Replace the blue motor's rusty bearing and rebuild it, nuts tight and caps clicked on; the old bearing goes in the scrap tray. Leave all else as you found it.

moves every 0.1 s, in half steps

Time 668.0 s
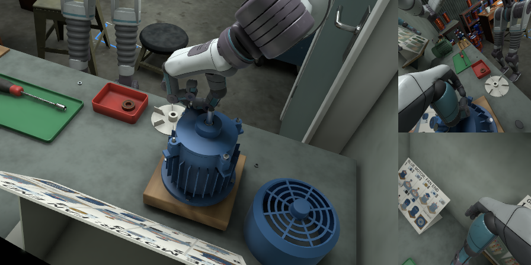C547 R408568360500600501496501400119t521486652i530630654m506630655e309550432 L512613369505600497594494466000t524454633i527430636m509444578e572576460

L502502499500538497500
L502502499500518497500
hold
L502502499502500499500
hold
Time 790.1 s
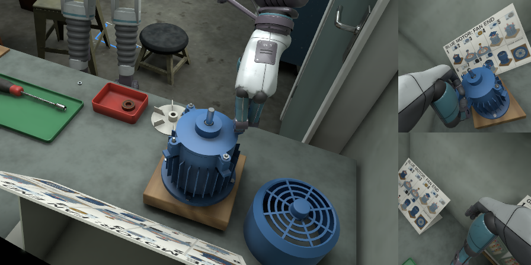C547 R408568360500600501496501400119t521486652i530630654m506630655e309550432 L536613362499600496507504600002t524457633i526424636m509445585e598537487

L499498498503434498500i500502499m499500507
L498500501506420498500m499501506e481526452
L498500501509406499500m500500503
L496500498508394501500m500500502
L496500498510388503500e447548405
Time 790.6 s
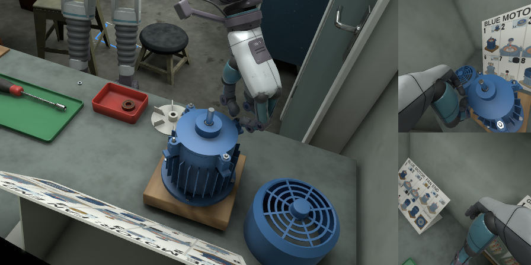C547 R408568360500600501496501400119t521486652i530630654m506630655e309550432 L536612362496600500430497572001t524457633i527426636m509446592e592545474

L497504500510398503500
L497504500507414500500
L497506502506436498500
L497506502504456499500
L500504503504476499500
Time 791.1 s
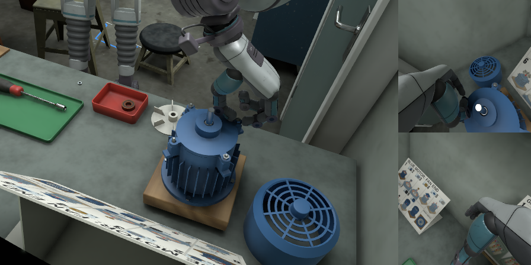C547 R408568360500600501496501400119t521486652i530630654m506630655e309550432 L535613362492600500402493516001t524457633i527426636m508446592e582554459

L500504503
L498502501502500499500
hold
hold
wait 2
Lt500497500i500504500
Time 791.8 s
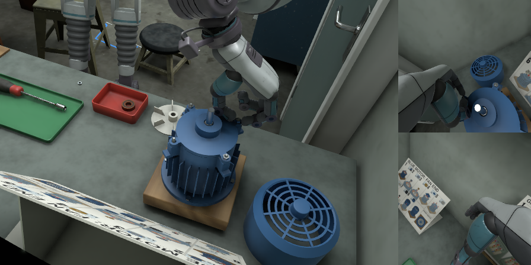C547 R408568360500600501496501400119t521486652i530630654m506630655e309550432 L535614362493600501401493515001t524457633i527426636m508446592e581555457

L502500499t500496500i501505500
Lt500496500i501505500
Lt500496500i500500499
Lt501497498i501505497
Lt502487493i503514492m500500497
Lt504479487i505523486m500501496
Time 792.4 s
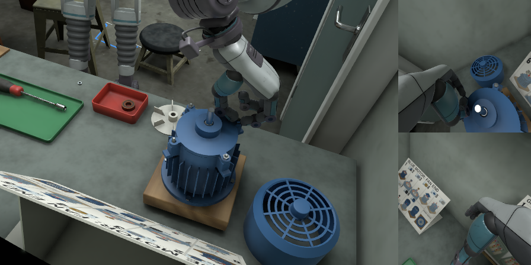C547 R408568360500600501496501400119t521486652i530630654m506630655e309550432 L535614362493600501401493515000t524454633i528429636m508446592e581555458

Lt504475484i505525483
Li504525483m500500496
Lt504474483m500500496
Lt505474483m500500496
Li506526482m500500496
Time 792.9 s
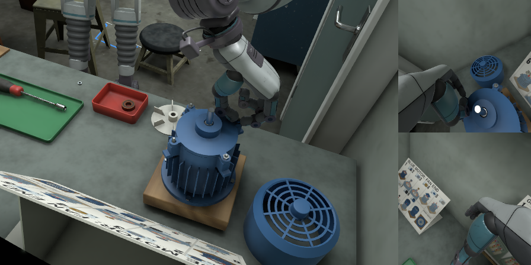C547 R408568360500600501496501400119t521486652i530630654m506630655e309550432 L535613362493600501401493515000t524454634i527429636m508446585e581555457

L498502501500504500500
L498502501500510500500m500500496
L498502501499532498500e518480522
L501502502498568497500m500499497
L501502502496590495500
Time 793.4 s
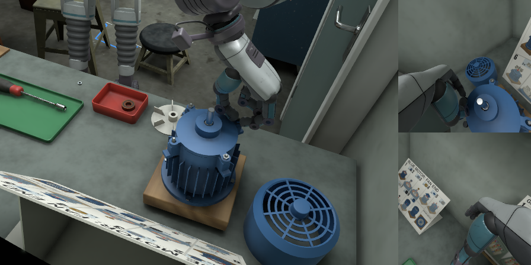C547 R408568360500600500496500400119t521486652i530630654m506630655e309550432 L536613362495600502409495541000t523454634i527429636m508446580e585551463

L502504503496592495500
L504504502495592496500m500499499
L504504502493592497500e543456573
L504504502492590499500
L504504502493588500500
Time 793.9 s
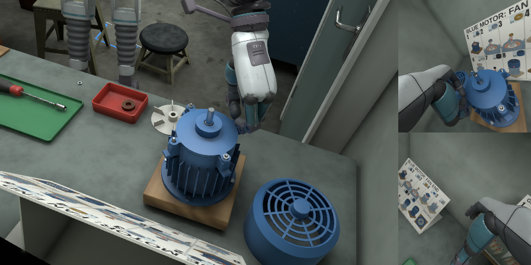C547 R408568361500600501496501400119t521486652i530630654m506630655e309551432 L536613362501600499471501596000t523454633i527429636m508444579e596541480

L506504501494580502500e521462546
L506504501494568502500
L506504501494560502500
L506504501495556504500
L504504499497554502500
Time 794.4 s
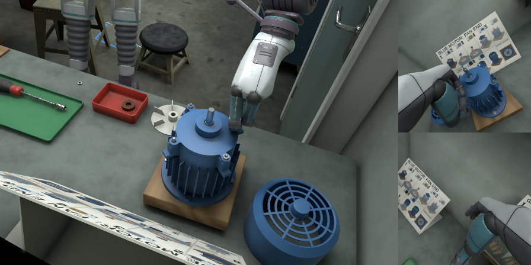C547 R408568360500600501496501400119t521486652i530630654m506630655e309550432 L536613362498600494534506594000t524453633i527429637m508444579e599535487

L504504499498552501500
L504504499498550501500
L504504499498544501500
L503504498498534501500
L502504499500520503500
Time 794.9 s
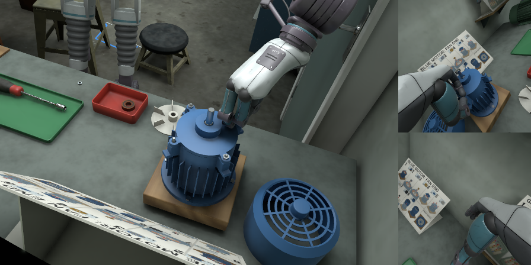C547 R408568360500600501496501400119t521486652i530630654m506630655e309550432 L536613362495600494569508572000t524453633i527429637m508444579e598537484

hold
hold
Lt504476484i506525482
Lt502488494i503513493
Lt500501500i500501500
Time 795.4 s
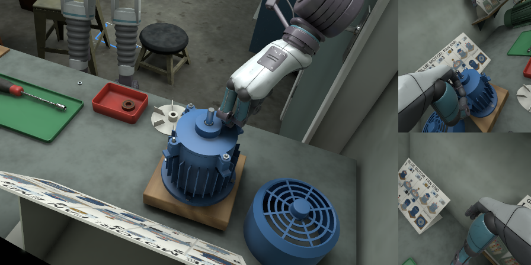C547 R408568360500600501496501400119t521486652i530630654m506630655e309550432 L536613361494600494571509570000t525453633i528429637m508444579e597537484

Li500499500
hold
Lt500501500i500498500
Lt500502500i499497500
L502502499t500504500i499495500
Lt500503500i499494501
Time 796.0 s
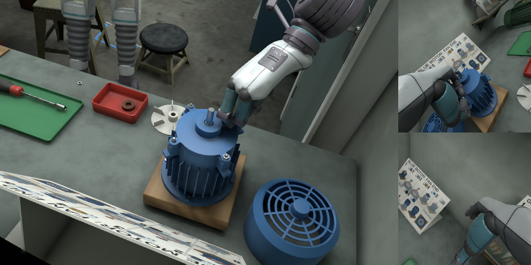C547 R408568360500600501496501400119t521486652i530630654m506630655e309550432 L536614362493600494571509570001t524457633i527426636m508444579e597538484

Li499495501
Li499496501
Li499496501
hold
L497502500500496497500
L497502500500490497500
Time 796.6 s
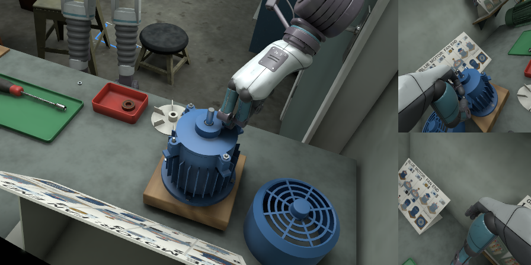C547 R408568360500600501496501400119t521486652i530630654m506630655e309550432 L536614362494600494570509571003t524458633i526424636m508444579e598537484

L498500501502476499500
L498498501503460498500i499497502
L500496500503452498500i499498502
L499494498500450497500
L500496500500448497500i500500501
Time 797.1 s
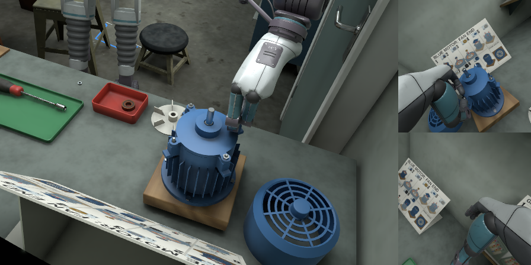C547 R408568360500600501496501400119t521486652i530630654m506630655e309550432 L536613362497600495537506593005t524458633i526421638m508444579e599535487

L498498501503446498500i500502499m500501504
L498500501503444498500i501503498m500501508
L500500500503444498500i501503498m500502509
L500500500503436498500m500500508
L497500500506418498500i500502499m500500506e481524452
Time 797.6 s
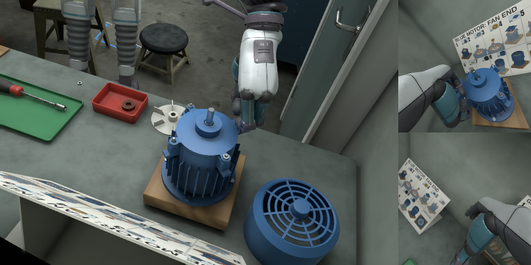C547 R408568360500600501496501400119t521486652i530630654m506630655e309550432 L536613362499600498482502598002t524458633i527425636m508446589e598538484

L499500498507404500500m500499504
L498498497508394501500m500500503
L497502500510388503500
L497502500508398501500m500500501e446542411
L497504500507414500500
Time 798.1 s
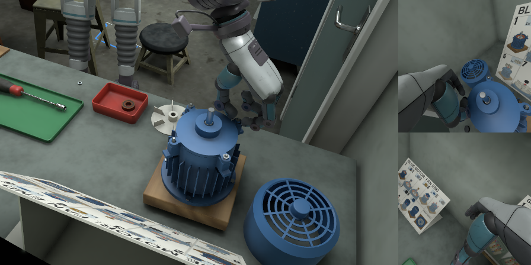C547 R408568360500600501496501400119t521486652i530630654m506630655e309550432 L536613362493600501409494542002t524458633i527426636m508446593e587548465

L498504501504436499500
L497506502504456499500
L498504501504476499500
hold
hold
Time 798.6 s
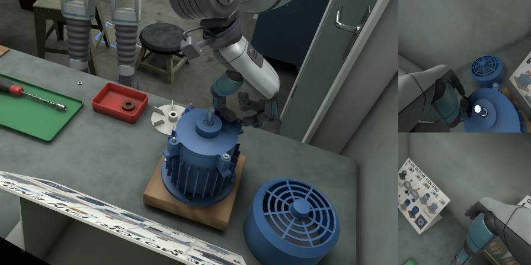C547 R408568360500600501496501400119t521486652i530630654m506630655e309550432 L535614362493600501401492515002t524458633i527426636m508446593e581553457

hold
Lt500497500i501504500
L498502501t500495500i501505500
Li501505500
Lt500496500i500501500
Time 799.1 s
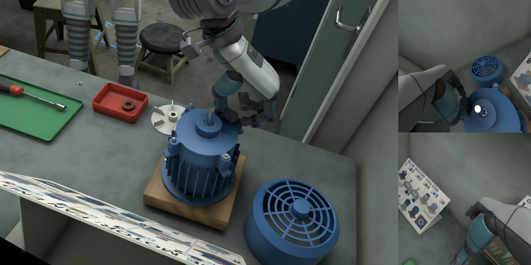C547 R408568360500600501496501400119t521486652i530630654m506630655e309550432 L535614362493600501401493515000t524454634i527429636m508446593e581553457

L498502501t500501500
L498502501500502500500t501492495i502510495m500500498
L498502501500508500500t500494496i501509496m500500496
L498502501499520498500t500493496i501509495
L500502500498554497500t500492496i501510495m500500496e530474535
L501502502498590497500t501491496
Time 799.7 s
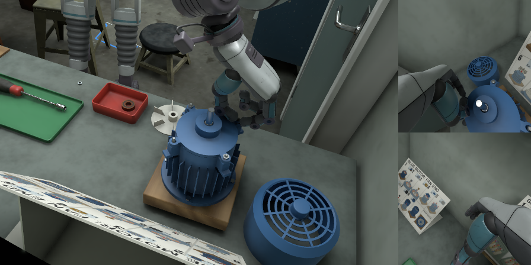C547 R408568360500600501496501400119t521486652i530630654m506630655e309550432 L535614362495600502406495534000t524454633i527429636m509446589e584551461

L501502502496608495500t501490495i502510495m500500497
L501502502494608495500i502511494
L501502502493590497500t500488494e541458574
L501502502493568500500
L500502500494540502500i502513493m500500499
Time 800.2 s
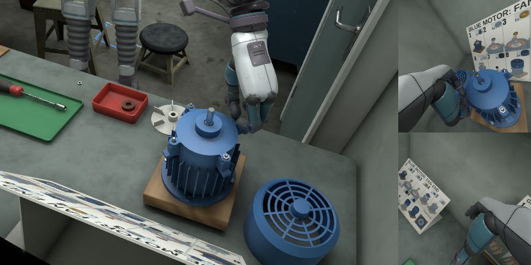C547 R408568360500600500496500400119t521486652i530630654m506630655e309550432 L536614362501600500464501593000t525454633i527429636m509446586e595541479

hold
L498502501t501487493i503514492
hold
Lt500490495i502512494m500500499
Lt500496498i501504498m500500499
Lt500501500i500499500m500500501
Lm500500501
Lt500502500i500499500
Lt500502500i500498500
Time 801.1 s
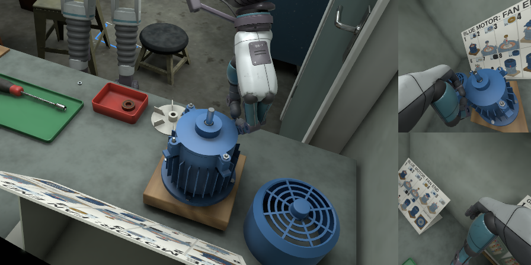C547 R408568360500600501496501400119t521486652i530630654m506630655e309550432 L536614362500600498470502595000t525455633i527427636m509446585e596540481

Lt500504500i499496500
Lt500502500
Lm500500501
Li500500499m500500504
Lt499501500i500501499m500500506
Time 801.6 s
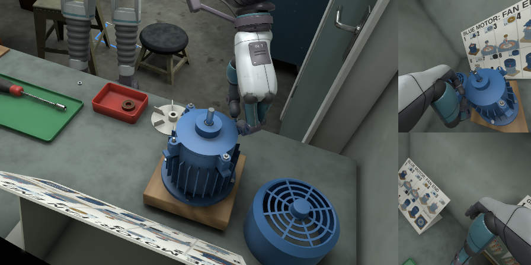C547 R408568360500600501496501400119t521486652i530630654m506630655e309550432 L536614362500600498470502595002t525458633i526424636m509446588e596540481

Lm500500505
L500498500i500501500
L502484503m500500502
L507468507
L514458512
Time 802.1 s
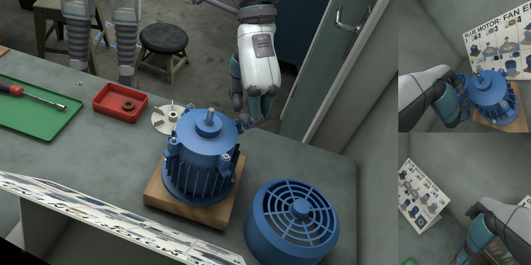C547 R408568360500600501496501400119t521486652i530630654m506630655e309550432 L537609363500600498470502595002t524458633i526425636m509446592e597538482

L514460517
L508476511
hold
hold
hold
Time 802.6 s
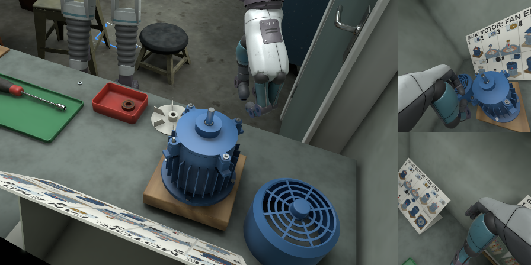C547 R408568360500600501496501400119t521486652i530630654m506630655e309550432 L539605365500600498470502595002t524458633i526425636m509446593e598536485

L500500500
hold
hold
hold
hold
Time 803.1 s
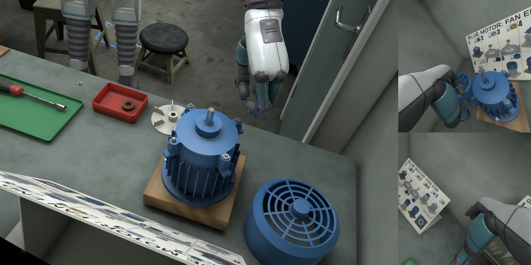C547 R408568360500600501496501400119t521486652i530630654m506630655e309550432 L539605365500600498470502595002t524458633i526425636m509446593e598536485

L499504498503484500500
L496508495504464502500
L493512493502442503500
L491516491504426502500e467534430
L490516490505416504500e458538417
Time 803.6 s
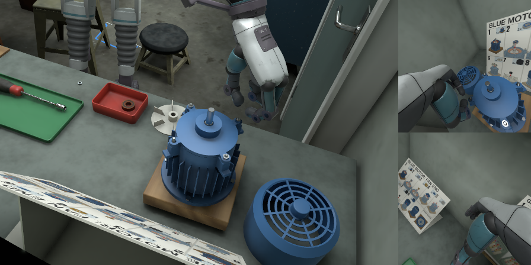C547 R408568360500600501496501400119t521486652i530630654m506630655e309550432 L537608364497600500430497571002t524458633i526425636m509446593e594541475

L490516490507414503500e451542415
L490518493506420501500e449542423
L491514494506434501500e454534437
L495516496504458499500
L497522500503478498500
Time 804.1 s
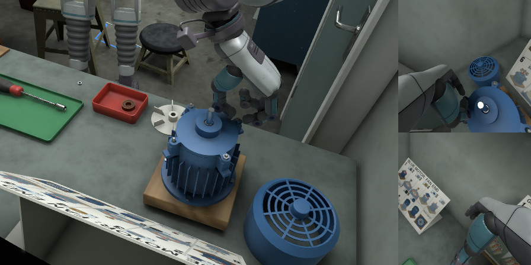C547 R408568360500600501496501400119t521486652i530630654m506630655e309550432 L535613362493600501403493522002t524459633i526425636m509446593e583550459

L500514500
hold
hold
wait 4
Lt500497500i501504500
L499500498t500495500i501505500
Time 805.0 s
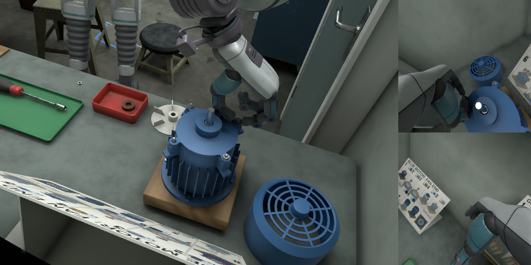C547 R408568360500600501496501400119t521486652i530630654m506630655e309550432 L535614362494600501402494520002t524458633i527425636m509446593e582552458

hold
Lt500496500i500502500
Lt500497500i500500499
Lt500497500
L500502500500504500500t501493495i502510495m500500499
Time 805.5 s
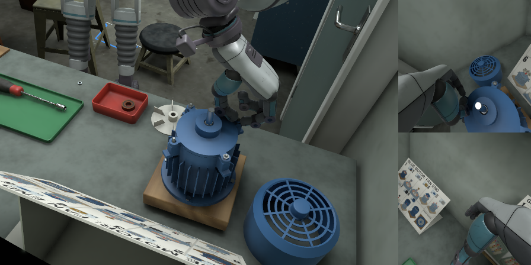C547 R408568360500600501496501400119t521486652i530630654m506630655e309550432 L535614362494600501402493520000t524452633i527427635m509446593e582552458

L502502499500512500500t503484490i504519489m500500496
L502502499499532498500t504477484i505526483
L500500500499552498500m500500496
L502500499498560497500t504475484m500500496
L502502499498560497500m500500496
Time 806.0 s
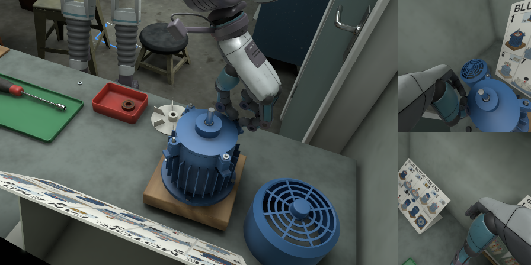C547 R408568360500600501496501400119t521486652i530630654m506630655e309550432 L536614362497600502417496556000t525453633i528429636m509446586e587549464

L502502499496552498500i505525483m500500496e526474540
L502502499497540500500
L499502498497522500500m500500496
L499502498500508500500
hold
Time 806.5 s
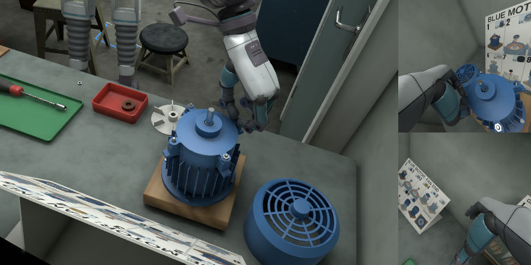C547 R408568360500600501496501400119t521486652i530630654m506630655e309550432 L536613362499600502433498574000t526454634i527429636m509446581e591545471

Lm500499498
Lt502480488i504520488
Lt500493497i501507497m500499500
Lt500501500i500499500m500501501
hold
L500502500t500501500
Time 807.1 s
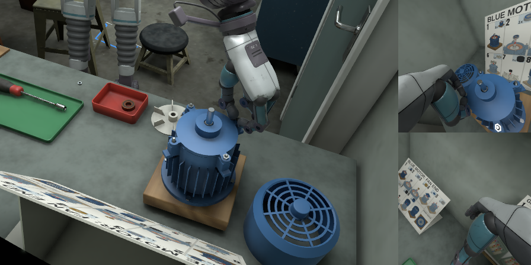C547 R408568360500600501496501400119t521486652i530630654m506630655e309550432 L536614362499600502433498574000t525454634i527428636m509446581e591545471

Lt500502500i500498500
Lt500504500i499496500
Li499495500
hold
Li500499500m500500504
Lt499500500i500501500m500500508
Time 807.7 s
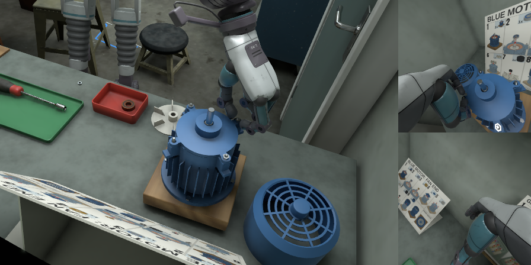C547 R408568360500600501496501400119t521486652i530630654m506630655e309550432 L536614362499600502433498574003t525458634i526423636m509446582e591545471

hold
L500498500m500500507
L502484503m500500505
L503466508m500500503
L504458516m500499502
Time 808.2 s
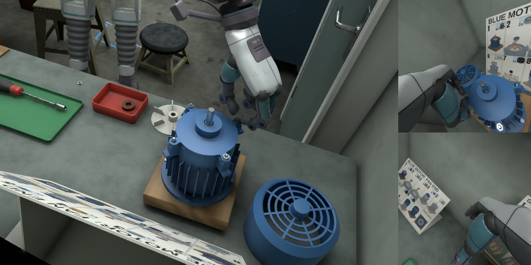C547 R408568360500600501496501400119t521486652i530630654m506630655e309550432 L536610363499600502433498574002t524458634i526424636m509446592e592543472

L506462523
L506478515
hold
L502500499
hold
